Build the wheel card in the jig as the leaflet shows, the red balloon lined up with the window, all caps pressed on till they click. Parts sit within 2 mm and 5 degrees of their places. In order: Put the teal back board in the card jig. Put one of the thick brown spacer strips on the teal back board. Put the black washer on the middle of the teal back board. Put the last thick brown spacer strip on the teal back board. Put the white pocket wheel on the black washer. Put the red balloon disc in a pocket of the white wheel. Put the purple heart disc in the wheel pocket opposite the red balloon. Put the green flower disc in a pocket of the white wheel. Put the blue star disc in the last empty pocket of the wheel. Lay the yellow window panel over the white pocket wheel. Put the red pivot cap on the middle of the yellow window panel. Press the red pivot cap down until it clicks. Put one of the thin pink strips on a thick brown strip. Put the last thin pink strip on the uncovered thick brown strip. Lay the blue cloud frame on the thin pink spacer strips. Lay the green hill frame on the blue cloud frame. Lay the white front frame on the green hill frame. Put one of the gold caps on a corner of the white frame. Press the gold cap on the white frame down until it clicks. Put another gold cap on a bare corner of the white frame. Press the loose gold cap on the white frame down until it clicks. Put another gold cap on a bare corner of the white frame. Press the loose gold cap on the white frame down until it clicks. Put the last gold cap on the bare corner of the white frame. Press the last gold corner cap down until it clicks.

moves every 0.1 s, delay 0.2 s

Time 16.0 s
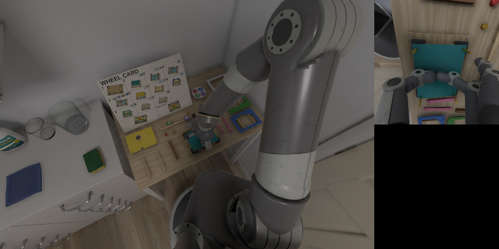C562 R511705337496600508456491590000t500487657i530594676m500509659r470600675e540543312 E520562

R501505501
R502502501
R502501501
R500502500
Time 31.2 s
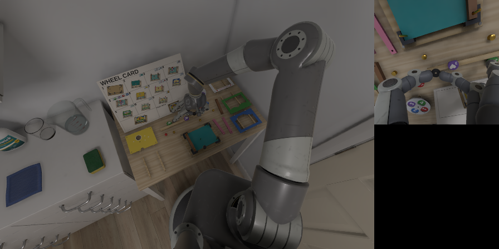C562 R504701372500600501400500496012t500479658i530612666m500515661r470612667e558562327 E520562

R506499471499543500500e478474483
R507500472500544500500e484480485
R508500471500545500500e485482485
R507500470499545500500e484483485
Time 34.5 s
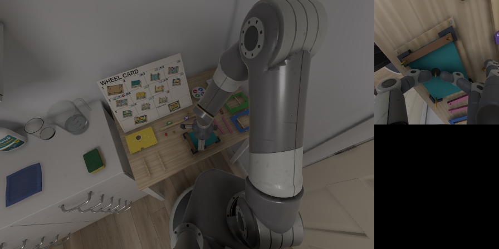C562 R512706338500600500507500600020t500476658i530612667m500520661r470614666e532543311 E520562

R514477527500514498500i500507495
R520486540501523498500i500504497r500504497
R525496549502530498500e507510512
R526500553502534497500r500501499e503514517
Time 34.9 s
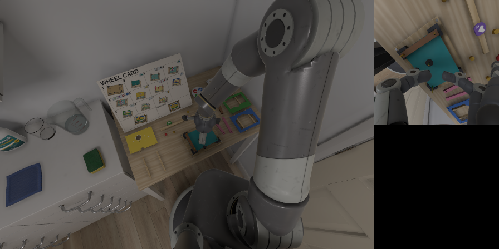C562 R516696347502600501523499597021t500477658i530623658m500521660r470623658e538539308 E520562

R527500554503536496500
R526500553504536496500i500501499
R526500553505535497500
R525501550505532497500
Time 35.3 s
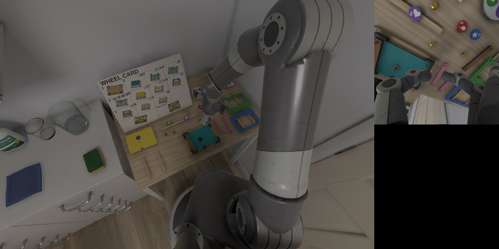C562 R528696370507600502569494572021t500477658i530623658m500521660r470624657e538547316 E520562

R523504545505527497500i500502498
R516512534504519498500
R511520523503511499500
R506522512502505499500
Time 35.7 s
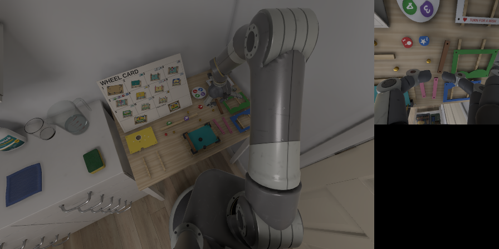C562 R539698391512599503594488533021t500477658i530623659m500521660r470625657e535556324 E520562

R502518504i500503497
R500510500
hold
hold
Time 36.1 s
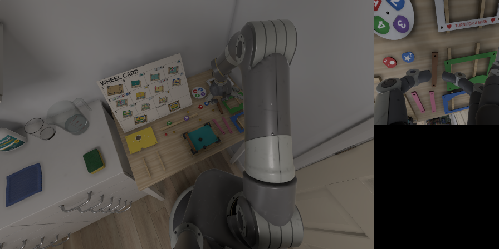C562 R541706396513599504596486526021t500477658i530623659m500521660r470625657e535563329 E520562

R499500499500500500500
R499501500t500503499i500502498m500497500
R500505500t500503498i500501499m500495498r500498502
R500510499t500503499i500502498m500497500r500499500
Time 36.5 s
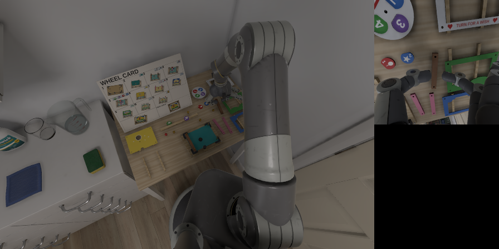C562 R541706396513599504596486526020t500477658i530622659m500521660r470625657e534563329 E520562

R500511499t500503499i500502498m500495498r500498502
R500510500t500501501i500503497m500500501r500501499
R500506500t500502499i500502498m500496498r500499501
Rt500500501i500505496m500502501r500501499
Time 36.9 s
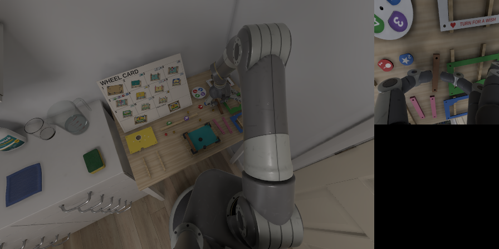C562 R541711395513599504596486526012t500480657i530621660m500516659r470624658e534566331 E520562

hold
hold
R500500500500501500500t500504500i500501499m500497501
R500501500t500505500
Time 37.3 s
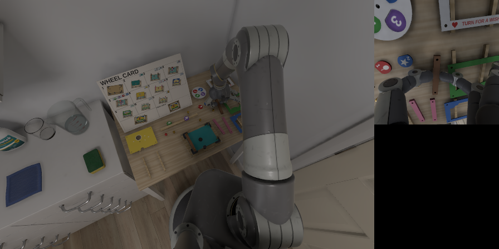C562 R541711395513599504596486526013t500480658i530624658m500517659r470624657e534566331 E520562

Rt500505500m500496501
Rt500504500m500495500
Rt500501500m500498500
Rt500500499i500498502m500497498r500498502
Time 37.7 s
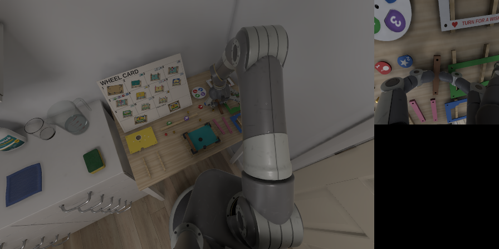C562 R541712395513599504596486525007t500484658i530625657m500514661r470624657e534566331 E520562

Ri500495504r500494505
Rt500502499i500495504m500496498r500493506
R500498500i500496503
R500496500i500494504r500495504
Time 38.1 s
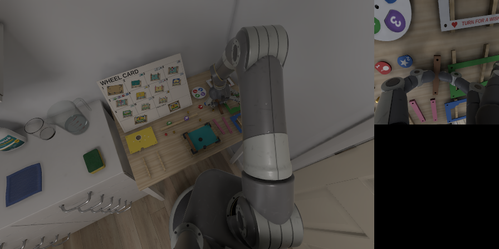C562 R541712395513599504596486525006t500484658i530621660m500514660r470621660e534566331 E520562

R500490500
R500484498i500495504r500497502
R498476493500499500500e504481488
R495471486500498500500r500498501
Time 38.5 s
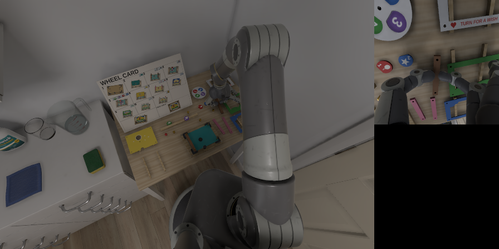C562 R541708395513599504596486525006t500484659i530615664m500514661r470616664e534563329 E520562

R491473472500497500500
R486480457500495500500
R484489449499493500500
R484495447499493500500
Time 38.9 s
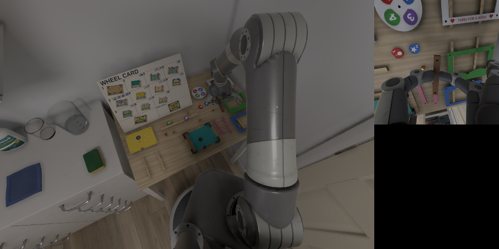C562 R538697386513599505595486529006t500484659i530614666m500514661r470613666e533550319 E520562

R484499450499493500500
R485500454499494500500
R487501460499496500500
R490502468499497500500
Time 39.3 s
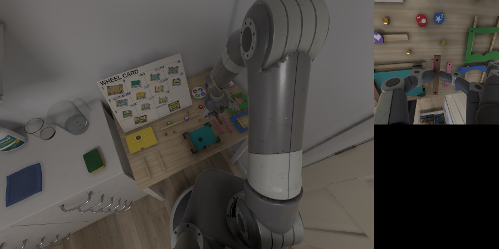C562 R530695361513599506591486540006t500484659i530613666m500514661r470613666e528541308 E520562

R494506479499497500500
R497508489
R498506495
hold
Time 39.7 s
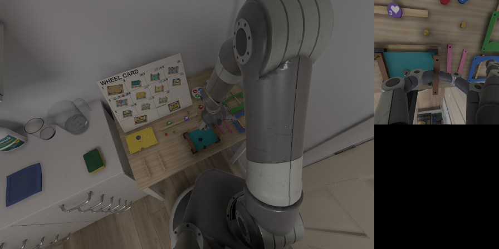C562 R526697351512599506589486544006t500484659i530613666m500514661r470613666e524539306 E520562

hold
hold
R500503500
R500505499
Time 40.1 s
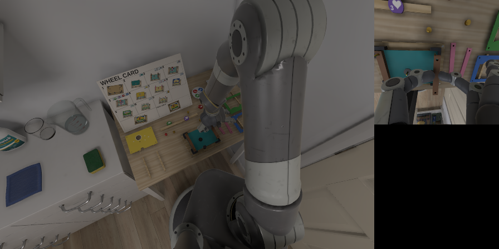C562 R526698350512599506589486543006t500484659i530613666m500514661r470613666e524539306 E520562

R500506499
R500507499
R500508500
R500508500
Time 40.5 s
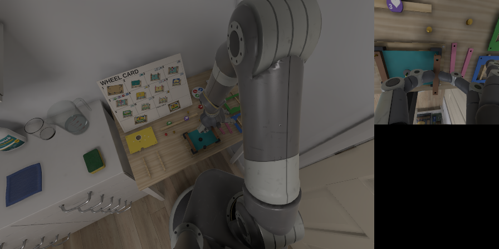C562 R526701350512599506589486543006t500484659i530613666m500514661r470613666e523541308 E520562

R500507500
R500507500
R500507500
R500507500
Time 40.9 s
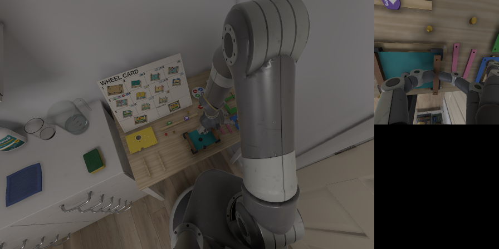C562 R526704350512599506589486543006t500484659i530613666m500514661r470613666e521543310 E520562

R500506500
R500504500
R500502501
R499501502
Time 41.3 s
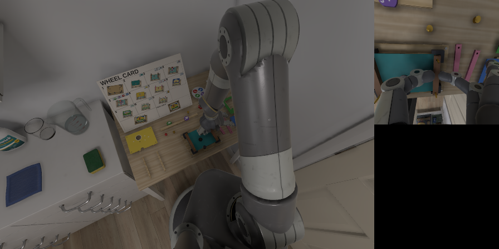C562 R526706350512599506589486543006t500484659i530613666m500514661r470613666e520545312 E520562

R500501501
R500501500
hold
hold
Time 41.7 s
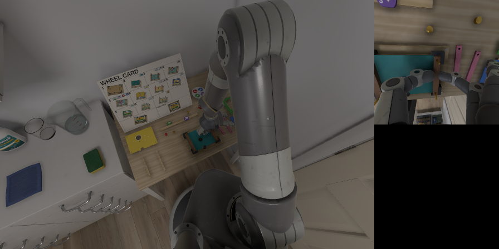C562 R526707351512599506589486543006t500484659i530613666m500514661r470613666e520546312 E520562

R500501500t500501499m500498499
Rt500499500m500499500
Rt500498500m500502500
R500499500t500497500m500503500
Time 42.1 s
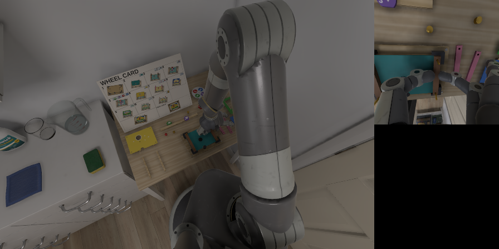C562 R526707351512599506589486543006t500484658i530613666m500514661r470613666e520546312 E520562

R500497500t500495500i500501499m500505500
R500493500t500492500i500506496m500508500r500506496
R501486500i500508494r500508494
R500480502i500508493m500504499r500509493e510487487
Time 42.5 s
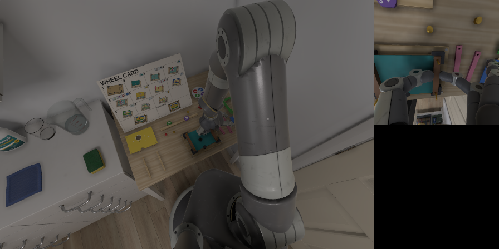C562 R526706351512599506589486543013t500481658i530614666m500517661r470613666e520545311 E520562

R497481513i500505495r500506495e511491492
R495485526500501500500i500505496e509499501
R494492540500509501500i500505496r500502498e508508512
R494498548501519504500
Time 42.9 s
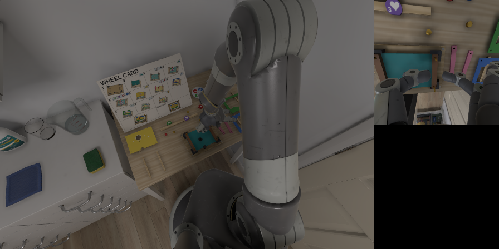C562 R525698355512599506589486543023t500475658i530619662m500522660r470623658e524541309 E520562

R496500547501528506500i500504496r500501499
R500500542500535507500i500502498
R505500541500537507500
R509500543500536506500
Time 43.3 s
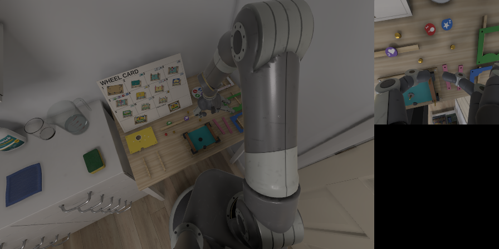C562 R523697374508600503599492511024t500475658i530624658m500522660r470624657e528549317 E520562

R514500549500527504500
R518500553500517503500
R514500555500508502500
R506501553
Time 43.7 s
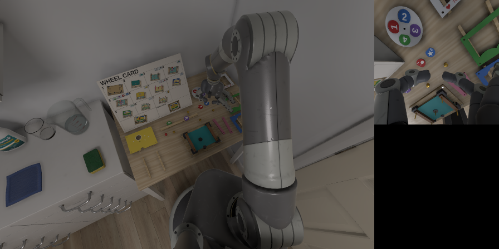C562 R528697395501600500593499464024t500475658i530625657m500522660r470625657e531560327 E520562

R484503540
R465506524
R460509511e482516505
R467512504e485512503
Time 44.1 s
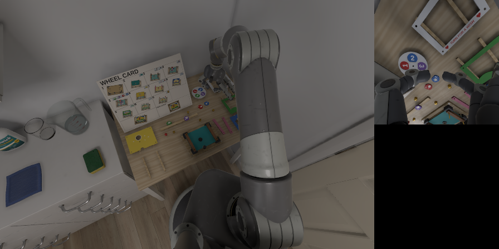C562 R525698415500600499591500460024t500475658i530625657m500522660r470625657e528574334 E520562

R481513502e490510502
R490513500501500500500e495508502
R496508500
R499503500
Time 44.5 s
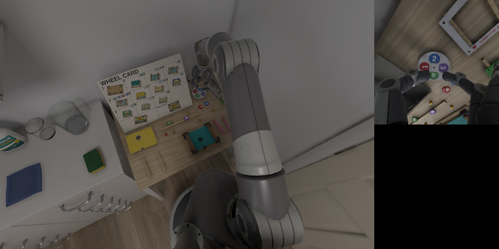C562 R514704417500600500592500460024t500475658i530625657m500522660r470625657e524579336 E520562

hold
hold
R500504500t500498499m500503500
R500510499
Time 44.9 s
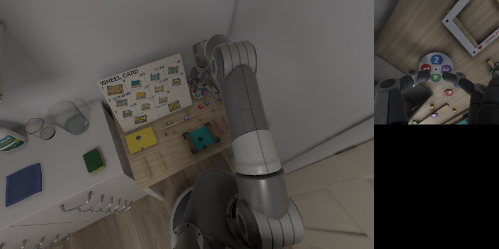C562 R513705417500600500592500460024t500475658i530625657m500522660r470625657e524580336 E520562

R500512499
R500510499t500499500
R500506500
hold
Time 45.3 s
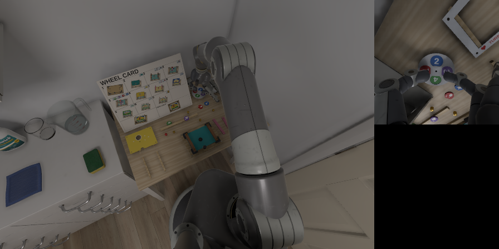C562 R513710417500600500592500460028t500473657i530625657m500525660r470625657e523583337 E520562

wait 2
Rt500506500m500495500
R500501500
Rm500495500
Rt500503500m500495500
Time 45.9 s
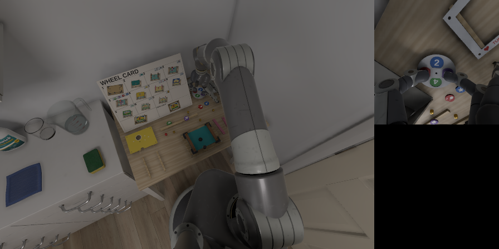C562 R513710417500600500592500460023t500476658i530625657m500522660r470625657e523583337 E520562

Rt500502500m500495500
Rt500498500m500499500
Rt500499499i500496504m500498498r500496504
Ri500493506r500493506
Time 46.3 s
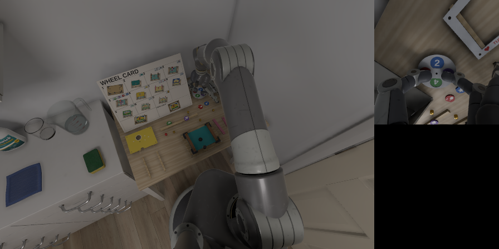C562 R513710417500600500592500460018t500477658i530625657m500519661r470625657e523583337 E520562

R500498500t500502499i500493506m500496498r500493506
R500495500m500497499
R501490499i500496503r500495504
R502484499i500496503r500495503
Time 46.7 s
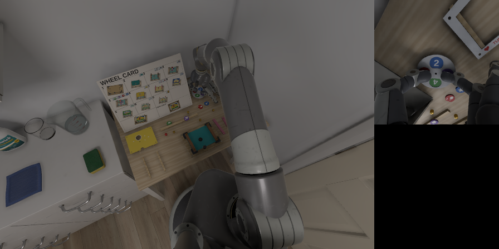C562 R513709417500600500592500460018t500477658i530618663m500519660r470618663e523583337 E520562

R509477496r500496503
R517473489i500497502r500497502
R524477475499501500500i500497502r500497502
R524484462499503500500
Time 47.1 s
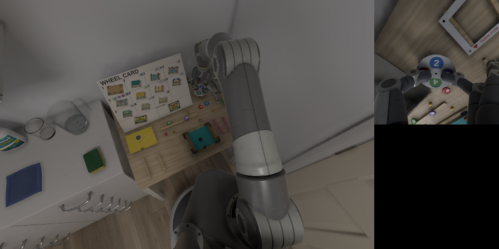C562 R518699413500600501591500460018t500477658i530614666m500519660r470613666e525574334 E520562

R509492452500508500500i500497502
R493497446500513500500
R484500444499517500500
R482501445499519499500
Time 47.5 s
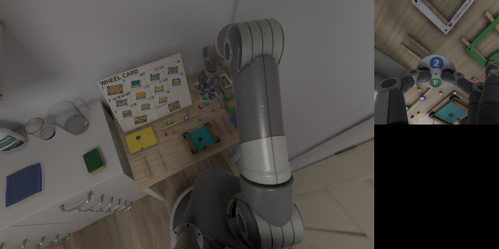C562 R520696391499600501584501446018t500477658i530611668m500519660r470611668e526557324 E520562

R485501444499519499500e484477475
R486500443499520500500
R491499443499520500500
R494500443499520500500
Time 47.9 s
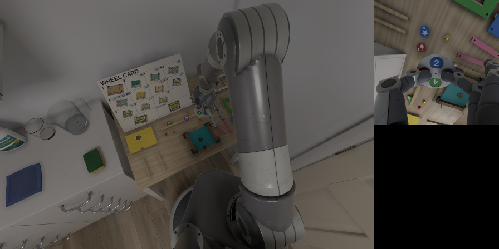C562 R514696369500600501567501426018t500477658i530610668m500519660r470611668e519546312 E520562

R496500446499517500500
R498500451499512500500
R499502460499507500500
R499505470
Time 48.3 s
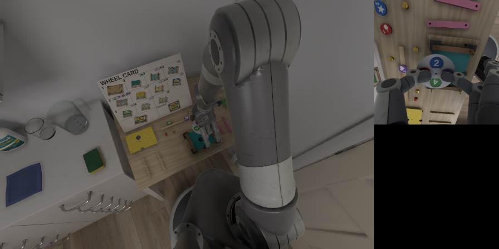C562 R512696345500600501546501411018t500477658i530610668m500519660r470611668e515538301 E520562

R500511484
R500514496
R500510500
hold
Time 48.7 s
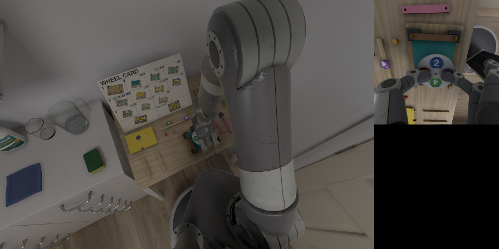C562 R511701337500600500544500410018t500477658i530610668m500519660r470611668e514539302 E520562

hold
hold
hold
R500503500
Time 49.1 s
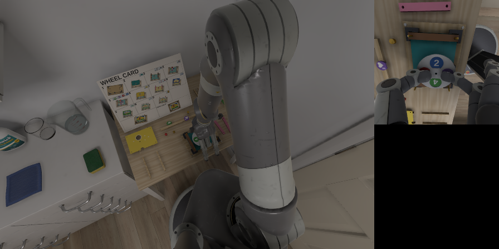C562 R511701337500600500544500410018t500477658i530610668m500519660r470611668e514540303 E520562

R501505500501499501500
R501506501
R500507500
R499507500
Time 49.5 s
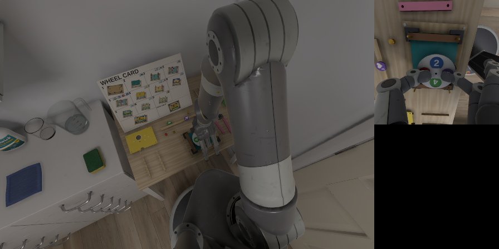C562 R511703337499600501544501410018t500477658i530610668m500519660r470611668e515541304 E520562

R500507500
R501508500
R500507500
R499504500
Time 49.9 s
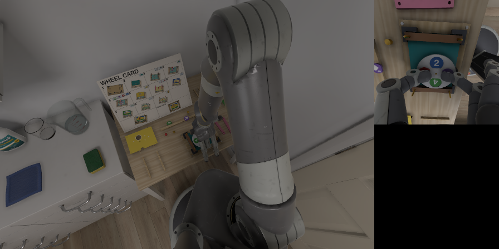C562 R512707337499600501544501410018t500477658i530610668m500519660r470611668e515543308 E520562

hold
hold
hold
hold
Rm500498499
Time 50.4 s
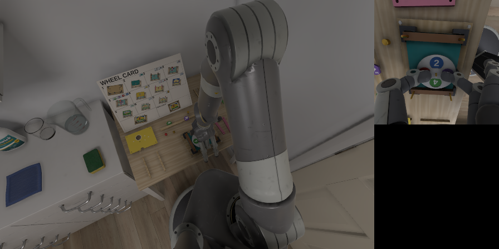C562 R511708337499600501544501410018t500477658i530610668m500519660r470611668e515544308 E520562

R501501500t500501500m500499500
Rt500499500m500501500
R500499500t500497500m500503500
R500497500t500496500m500504500
R500493500t500497500i500503498m500504500r500503498
R500486501i500508494m500503500r500508494
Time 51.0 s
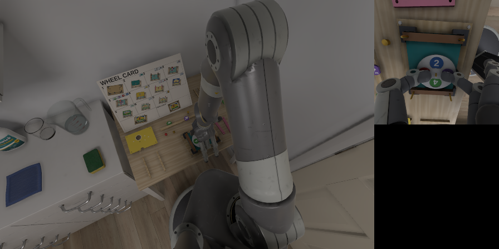C562 R511707337499600501544501410022t500475658i530610668m500521660r470611668e515543308 E520562

R500481506i500511492r500511492
R501483520499498499500i500510492r500510492e502494493
R501488537499496499500i500507494r500507495e501503504
R502494550498495499500i500503497e499512515
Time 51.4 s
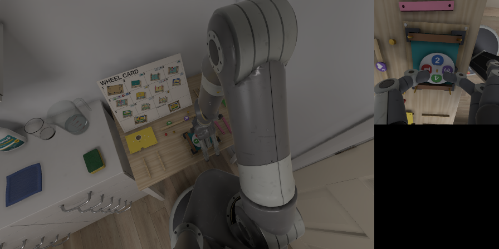C562 R512700342500600501546501411027t500474658i530621660m500524660r470621661e516540304 E520562

R502498556498494499500i500505496r500502498e499518522
R502500559499493499500i500503497e499522525
R503501559499492499500i500504496r500501499e500524525
R503501555499493499500e501525524
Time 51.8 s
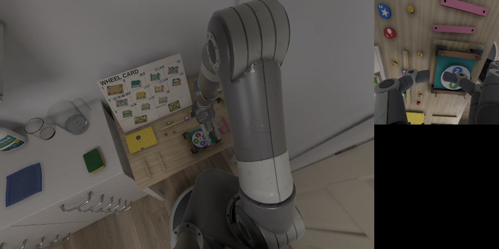C562 R512699362501600498552498415027t500473658i530622659m500524660r470624658e515547312 E520562

R502503549500494499500e501526523
R501509540500496499500e501525521
R501515529500498500500
R501518516501499500500
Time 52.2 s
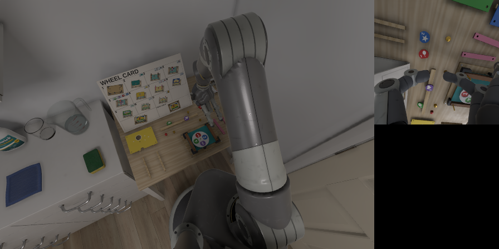C562 R514701387504600495561494421027t500473658i530625657m500524660r470625657e516559323 E520562

R500516506
R499509501
hold
hold
